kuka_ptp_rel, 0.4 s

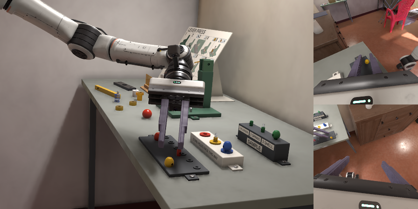R joints 57 124 -19 143 -61 79 44, 285 -359 319, 43 -3 -90, -16 -99 -4, 128. L joints 57 19 -57 57 -74 69 -77, 559 -18 62, -6 -82 -57, -100 8 0, 29. Torso joints 340. Base. Camera 530 -786 325, -1 97 -24, 100 2 6

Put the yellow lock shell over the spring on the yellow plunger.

R: PTP_REL {A1 0.03, A2 0.00, A3 -0.06, A4 -0.01, A5 -0.02, A6 -0.01, A7 -0.03}
L: PTP_REL {A1 -0.28, A2 -0.93, A3 -0.13, A4 -1.44, A5 0.12, A6 0.21, A7 -1.51}
